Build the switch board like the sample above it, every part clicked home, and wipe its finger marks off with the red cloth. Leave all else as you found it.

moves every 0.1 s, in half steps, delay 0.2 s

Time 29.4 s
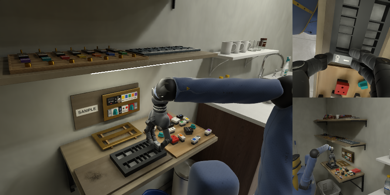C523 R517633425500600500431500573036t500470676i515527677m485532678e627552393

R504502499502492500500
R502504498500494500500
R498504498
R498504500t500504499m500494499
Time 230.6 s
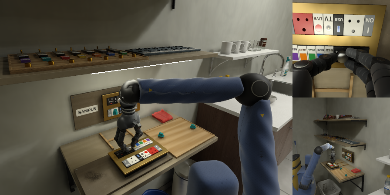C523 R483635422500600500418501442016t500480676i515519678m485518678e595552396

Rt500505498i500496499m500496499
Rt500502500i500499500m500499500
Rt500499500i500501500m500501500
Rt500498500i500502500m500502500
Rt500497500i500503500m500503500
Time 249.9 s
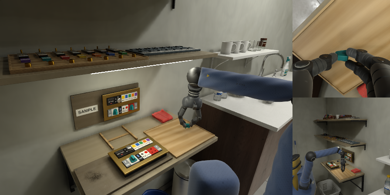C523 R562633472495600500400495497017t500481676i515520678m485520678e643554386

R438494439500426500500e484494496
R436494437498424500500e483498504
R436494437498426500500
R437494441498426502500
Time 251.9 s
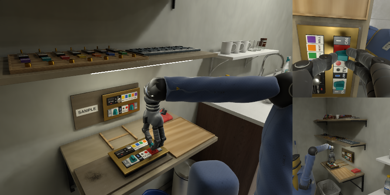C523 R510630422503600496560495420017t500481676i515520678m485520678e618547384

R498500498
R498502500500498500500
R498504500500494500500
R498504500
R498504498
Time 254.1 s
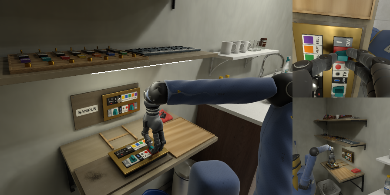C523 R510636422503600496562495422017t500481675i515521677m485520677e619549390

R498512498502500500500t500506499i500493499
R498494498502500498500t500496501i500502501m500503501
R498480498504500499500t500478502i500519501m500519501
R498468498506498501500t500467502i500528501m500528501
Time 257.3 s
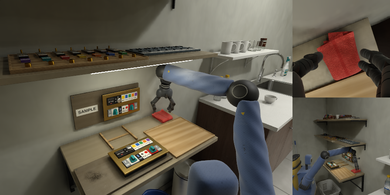C523 R531636526496598518598500521084t500446676i515553678m485553678e602564418

R499506496t500505500i500495500m500495500
R499520494
R499532494500498500500t500505500i500495500m500495500
R499536496t500505500i500495500m500495500
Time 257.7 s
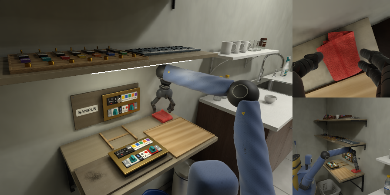C523 R531638525496598518598500521077t500450677i515549678m485549678e603565419

R497530495t500505500i500495500m500495500
R497520495t500505500i500495500m500495500
R497512495500500500500t500505500i500495500m500495500
R496512497t500505500i500495500
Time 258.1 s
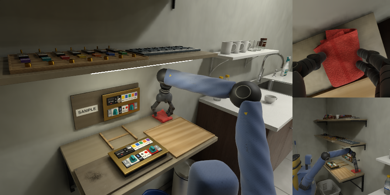C523 R531644525496598518598500522068t500455677i515544678m485547677e606566421

Rt500505500i500495500m500500501
Rt500505500i500495500
Rt500505500i500494500
Rt500505500i500494500
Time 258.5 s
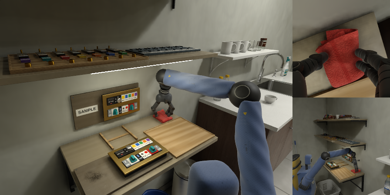C523 R531644525498598518598499522061t500460677i515540678m485547677e605566421

Rt500505500i500494500
Rt500505500i500494500
Rt500505500i500494500
Rt500505500i500494499
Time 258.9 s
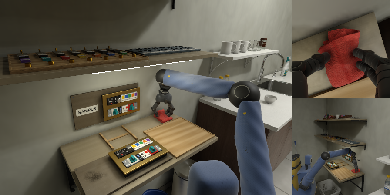C523 R531644525498598518598498522053t500465677i515534679m485547677e605566421

Rt500505500i500493499
Rt500505500i500493499
Rt500505500
Rt500506500i500494500
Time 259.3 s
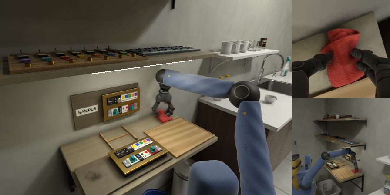C523 R531644525498598518598498522046t500470677i515530679m485547677e605566421

Rt500506500i500494500
Rt500506500i500493499
R498500498t500506500i500496499
R497484495t500506500i500497499
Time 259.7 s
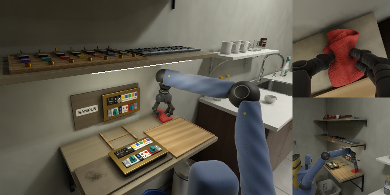C523 R531644525498598518598498522039t500476677i515529679m485546677e605566421

R495466491t500507499
R494444487500500502500t500507499
R486442470500496502500t500507499
R471456448500490500500
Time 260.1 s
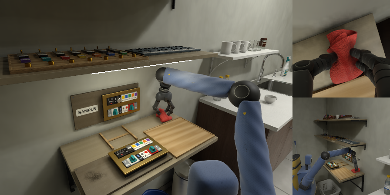C523 R530638524497598517598500522033t500482677i515528679m485546678e603564418

R460476424500486500500t500506500
R447490402500482500500t500506500
R440496391500478500500t500507499
R434498388498476500500t500515493i500486496m500488499
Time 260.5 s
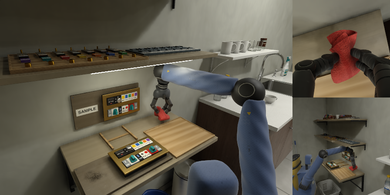C523 R522633509495598517595500531030t500485678i515530679m485546678e605559411

R428498389498476500500t500527485i500474491m500477496
R423498397498476502500t500535477i500465486m500469492
R416498402498476502500t500532479m500475493
R410498407498474502500i500465487
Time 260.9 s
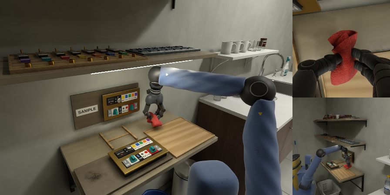C523 R508633486492598516588499547015t500493674i515528678m485533677e607556405

R401498410498474500500t500530481
R400498416498474500500
R396498415498474502500
R398498418498474502500t500531481
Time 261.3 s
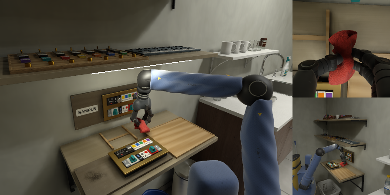C523 R488633467490599514579499562014t500494674i515528678m485531676e599554402

R400498420500474502500
R398498420500474502500
R398498420500474502500m500481494
R398498418498472502500
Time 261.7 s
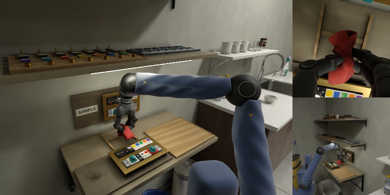C523 R466632449488599512566499575013t500494674i515528679m485531676e586554399

R400498418498472502500
R404498418500474500500
R421500413500472502500
R454502407500470502500
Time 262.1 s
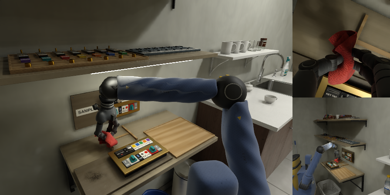C523 R445633432486599509552500586013t500494674i515528679m485531676e570554393

R494500408500470502500
R524500412500472502500
R538500424498476502500
R539502439498480502500i500464486
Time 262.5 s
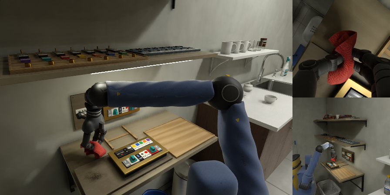C523 R441633413484599507534499594013t500494674i515528679m485531676e572553390

R528502455498484500500
R518500470498488500500
R511500481
R503500492500496500500
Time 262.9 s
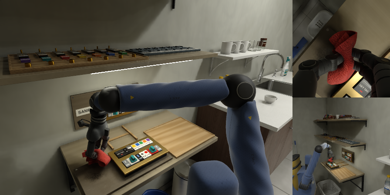C523 R448634402483598504524500597013t500494674i515528679m485531676e580551391

R499498496500496500500
R498498498
hold
R500500498500496500500
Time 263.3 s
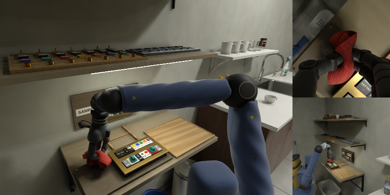C523 R448634401483598504522500597013t500494674i515528679m485531676e581551391

hold
R498498498
hold
hold
R498514500
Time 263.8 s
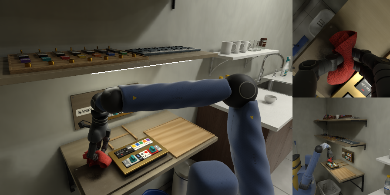C523 R448634401483598503522500598013t500494674i515528679m485531676e581551391

R498530500
R501538494
R506536487
R516522470
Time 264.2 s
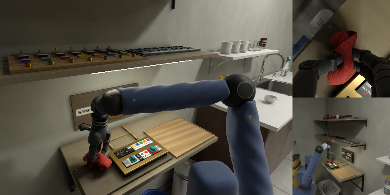C523 R448639401483598503522500598013t500494674i515528679m485531676e580553394

R525510453
R530506443m500481495
R532506444
R527506447
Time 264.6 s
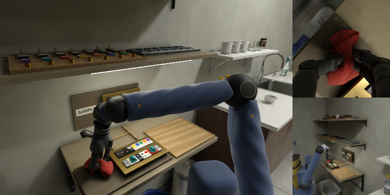C523 R453642393483598504522499598013t500494674i515528679m485531676e585552395

R522506457
R507506475
R491506495
R472506516
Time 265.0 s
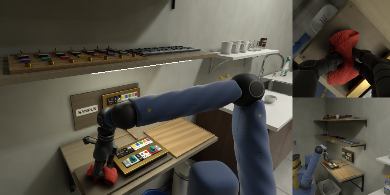C523 R458641385483598505522499598013t500495674i515528679m485531676e588552394

R459506533
R454506542
R456506542
R461506535
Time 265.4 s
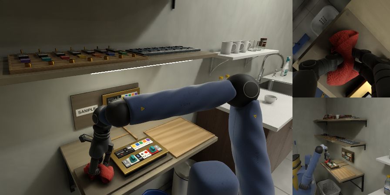C523 R451642391483599504522500598012t500494674i515528679m485531676e582552394

R470506524
R488506500
R507506477
R520504458
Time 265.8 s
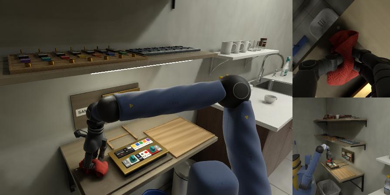C523 R445642396483599504522500598013t500495674i515528679m485531676e577553394

R527504447
R530506443
R527506447
R520506460
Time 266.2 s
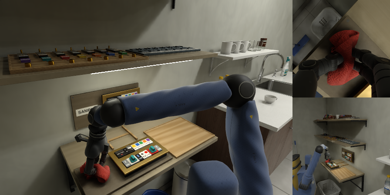C523 R451642387483598504522499598013t500495674i515528679m485531676e582552393

R505506476
R486506502
R468506524
R456506539
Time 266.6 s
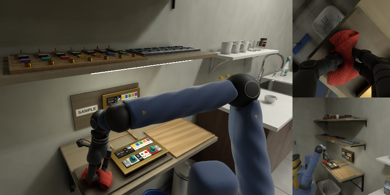C523 R452641382483598504521499598012t500495674i515528679m485531676e583552393

R454504542
R458506539
R463506533
R476506517
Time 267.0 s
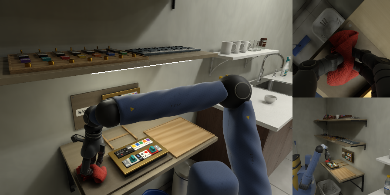C523 R444641390483599503522500598012t500494674i515528679m485531676e575553392

R490504497
R510506473
R523506453
R530504443
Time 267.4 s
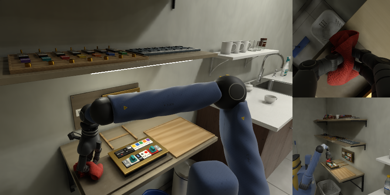C523 R442642391483599504522500598013t500495674i515528679m485531676e573553392

R530504443
R527504449
R521498461
R512486489
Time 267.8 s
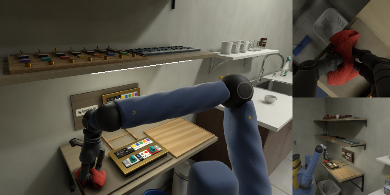C523 R448641380483598505521499598013t500495674i515528679m485531676e578552391

R499472520
R485468550
R474472573
R466482588
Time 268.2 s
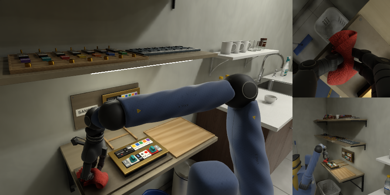C523 R448637384483598504522500598013t500494674i515528679m485531676e580551390

R463488596
R465490596
R468492588502498500500
R472492573
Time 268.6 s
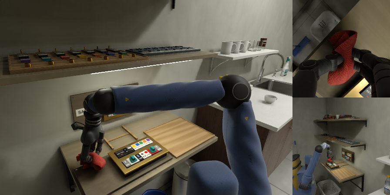C523 R441634404483599503521501598013t500494674i515528679m485531676e573553390

R476492559
R484494540
R491496523
R497498510
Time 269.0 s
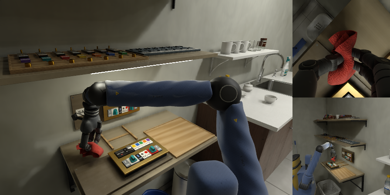C523 R436633417483599503521501598013t500494674i515528679m485531676e567554390

hold
hold
hold
hold
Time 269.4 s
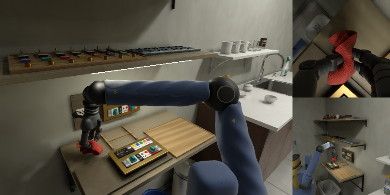C523 R435633419483599503521500598013t500494674i515528679m485531676e566554390

hold
R501500496
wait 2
R500498498
hold
R502498500
R511498508500502500500
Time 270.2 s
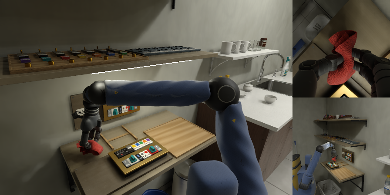C523 R436633419483599503521500598013t500494674i515528679m485531676e566554390

R524498519500506500500
R544498536500512500500
R562498551500518500500
R578496565500526500500
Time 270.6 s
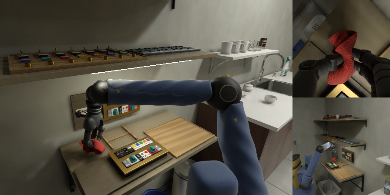C523 R441633423483599504527500596013t500494674i515528679m485531676e571554392

R587498574500528500500
R591498577500530498500
R592498579500530498500m500480494
R589496577502532498500
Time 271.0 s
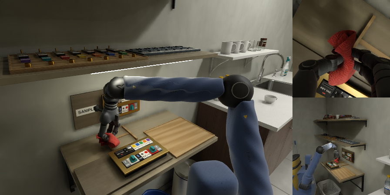C523 R459633439484598507546501589012t500495674i515528679m485532676e584553397

R588498579502532498500
R588498579500532498500
R589498577500532498500
R590496579500532498500
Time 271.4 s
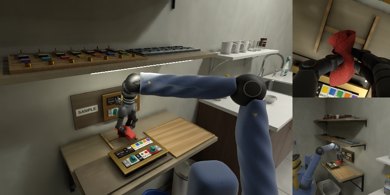C523 R478633456486598511564501577012t500495674i515528679m485532677e597554400

R589496577502532498500
R584498578502532498500
R582498582500532498500
R576498583500528498500
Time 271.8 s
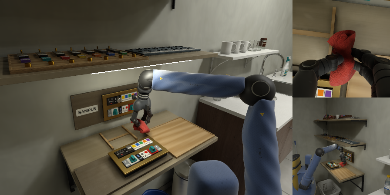C523 R497632474489598514580500560012t500495674i515528679m485532677e606555403

R567498584500526498500t500530481
R561496585502526498500
R557498586502524498500
R553496588502522498500
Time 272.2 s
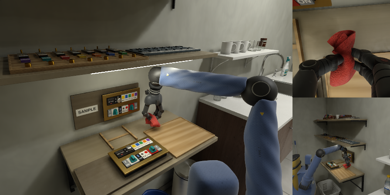C523 R513632492492599515590501544012t500495674i515528679m485532677e609557406

R548496589500520498500
R545498587500520498500
R543500583502520498500
R535510567502516500500
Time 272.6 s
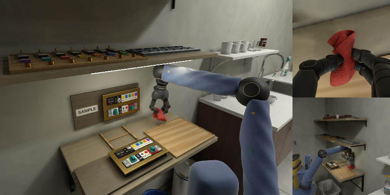C523 R524632512495599516595500531012t500496674i515528679m485532677e604560412

R527524552502512500500
R516534532502508498500
R504538515
R500530502
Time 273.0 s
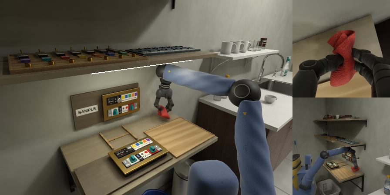C523 R531637524496599516597500523012t500496674i515528679m485532677e603564418

R500520500
R498510498
R498504498500504500500
R498498498
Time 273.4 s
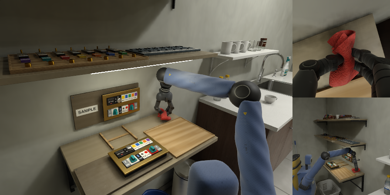C523 R531643525496598517597500523012t500496674i515528679m485532677e605566421

hold
hold
R498500500500504502500t500525484i500468488m500481494
Rt500500496i500487495m500494498
R498500500t500467503i500512499m500511501
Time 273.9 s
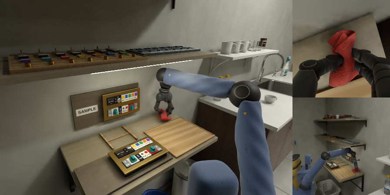C523 R531643525497598517598500522012t500496674i515528679m485532677e606566421

Rt500458503i500523499m500518501
R496498497t500455501i500526499m500520501
Rt500472499i500517500m500517501
Rt500491499i500505500m500507500
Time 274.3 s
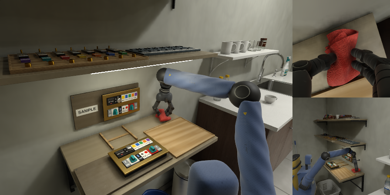C523 R531643525496598517598500521058t500462677i515541678m485543678e606566421

R498494498t500501500m500500501
R498486498t500507501i500495500m500495500
R498478498t500514499i500490499m500488499
R499474496t500521497i500484498m500483498
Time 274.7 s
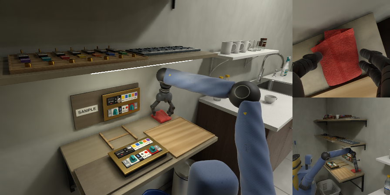C523 R531643525496598517598500520083t500446676i515551678m485553678e605566421

R499472496t500497500i500503500m500502500
R501470496
R501470490
R504474470m500504500
